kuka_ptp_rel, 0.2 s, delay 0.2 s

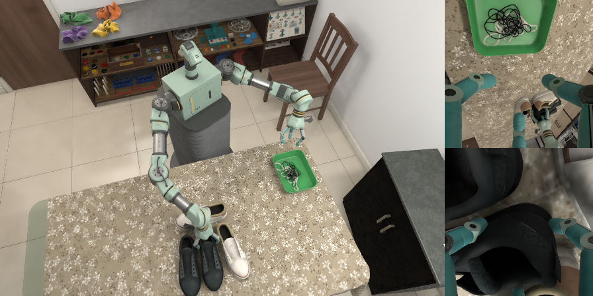R joints 80 42 -94 55 -119 80 76, 646 -419 58, 18 -7 -98, -11 99 -9, 90, tips 0 -55 147, 45 25 146, -47 25 147. L joints 69 35 -32 92 130 -139 -74, 578 218 294, 24 -37 -90, 96 20 17, 70, tips 0 43 146, 37 -21 147, -37 -21 147. Torso joints 340. Base. Camera 994 -568 1564, -41 32 -85, 64 77 -1

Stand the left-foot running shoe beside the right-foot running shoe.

R: PTP_REL {A1 -0.10, A2 -0.06, A3 0.03, A4 -0.35, A5 0.12, A6 -0.13, A7 -0.25}
R: GRIP(75.3)
R: SET_thumb({thumb_x -1.0, thumb_y 1.2, thumb_z -0.3})
R: SET_index({index_x 1.2, index_y 0.4, index_z 1.0})
R: SET_middle({middle_x 0.0, middle_y -0.3, middle_z -1.0})
L: GRIP(70.2)
